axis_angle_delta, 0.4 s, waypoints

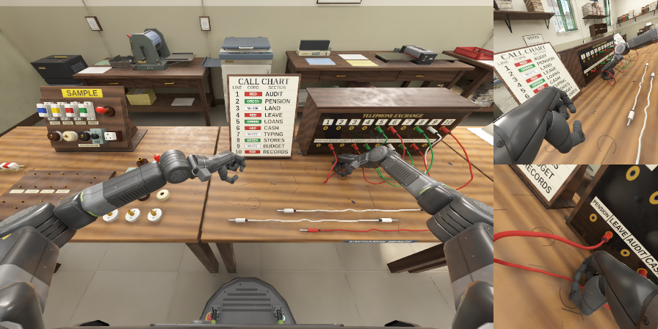R 597 -439 -3, -1 3 -100, 94 34 0, 0, tips 18 39 107, 19 53 108, 7 45 63, -10 41 56, -22 41 51. L 454 24 156, 1 -52 -85, -77 54 -34, 7, tips 18 -31 106, 18 -63 108, 6 -43 74, -10 -40 66, -22 -39 59. Base. Head 0 46. Camera 85 -1 610, 68 0 -73, 0 -100 0

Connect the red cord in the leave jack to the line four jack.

right position: -4.6 1.2 0.1; rotation: -0.01 0.00 1.00 2.0; gripper: 0.0; thumb: 0.1 1.0 -0.6; index: 0.2 -0.9 -0.6; middle: 0.0 0.0 0.0; ring: 0.0 0.1 0.0; little: 0.0 0.0 0.0
left position: -0.1 0.0 0.0; rotation: -0.62 -0.79 0.01 0.1; gripper: 0.7; thumb: 0.0 0.0 0.0; index: 0.0 0.0 0.0; middle: -0.1 0.0 0.0; ring: 0.0 0.0 0.0; little: 0.0 0.0 0.0
base: 0.0 0.0 0.0
